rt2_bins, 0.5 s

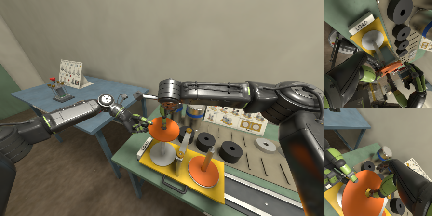R 510 -13 288, 4 0 -100, 100 -9 4, 71, tips 15 4 125, 23 89 126, 7 90 126, -10 40 66, -22 39 60. L 482 54 272, -28 -96 5, 0 6 100, 1, tips 15 -38 124, 24 -55 125, 7 -54 125, -10 -42 56, -22 -41 51. Base. Head 0 34. Camera 113 1 620, 82 0 -57, 0 -100 0

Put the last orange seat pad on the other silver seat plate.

0 122 76 157 136 133 166 67 128 128 128 128 128 128 128 128 128 128 128 128 128 128 128 128 128 128 128 128 128 255 128 128 128 128 128 128 128 128 128 128 128 128 128 128 128 128 128 128 128 128
